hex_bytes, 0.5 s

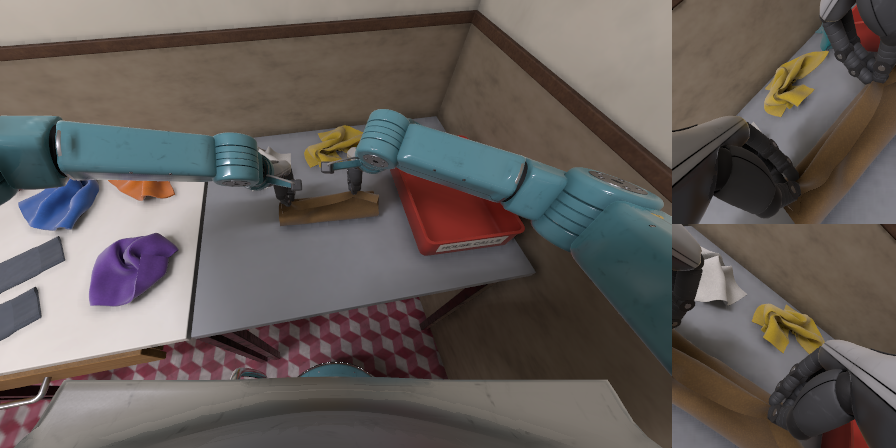R 43 465 398, -4 99 -12, -5 11 99, 0, tips 15 42 123, 21 54 124, 4 53 124. L -112 479 374, 9 99 -10, -7 -9 -99, 0, tips 15 -41 122, 21 -55 124, 4 -55 124. Base. Head 0 57. Camera 555, 0 84 54, 100 0 0

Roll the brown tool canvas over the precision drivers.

7FF95D89A89D804805FFA8008008008008008008008008007D06FE8847678067F6FFF800800800800800800800800800800800800800800
